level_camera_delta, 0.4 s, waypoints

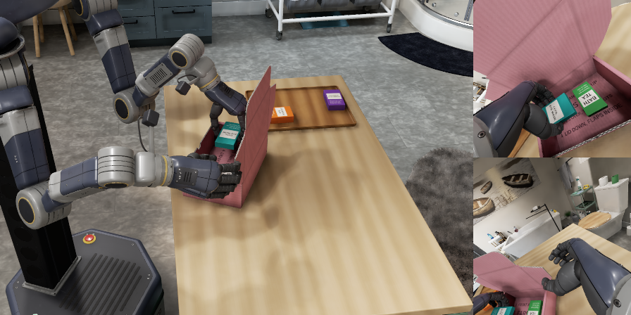R -21 723 924, 45 42 79, 87 1 -50, 39, tips 15 20 124, 21 74 126, 4 74 125, -13 75 122, -28 77 109. L -9 827 1177, 0 100 1, -95 0 30, 45, tips 15 -15 125, 21 -75 125, 4 -75 125, -12 -75 121, -28 -71 109. Base. Camera 1783, 1 61 79, 100 -1 0

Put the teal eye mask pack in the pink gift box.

R500500501500500500499t500500500i500500500r500500500l499500500 L499560498500500500485t500488498i500505499m500504499r499502500l500500500 B500500500
